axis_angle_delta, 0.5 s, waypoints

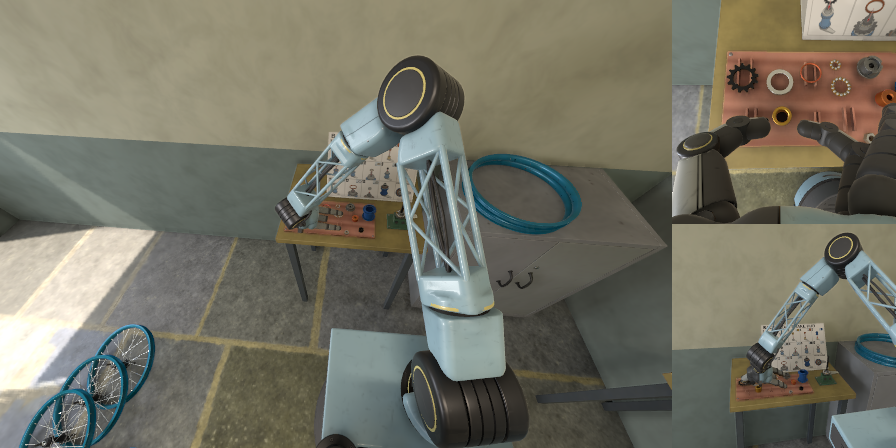R 654 371 61, 59 -4 -81, -7 -100 0, 33, tips 0 -29 158, 30 124 157, 0 27 160, -30 124 157. Camera 14 210 867, 61 5 -79, 8 -100 0

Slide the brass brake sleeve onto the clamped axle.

position: 1.8 0.0 -3.5; gripper: 3.3; thumb: 0.0 0.0 0.0; index: 0.0 0.0 0.0; middle: 0.0 0.0 0.0; ring: 0.0 0.0 0.0
